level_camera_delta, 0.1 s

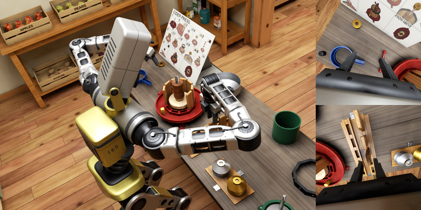R 86 991 902, 0 100 0, 48 0 -88, 30. L -190 986 1374, 23 94 25, 75 0 -66, 68. Base. Camera 1139, -11 69 71, 99 16 0

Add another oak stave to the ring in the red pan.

R500524499500500501500
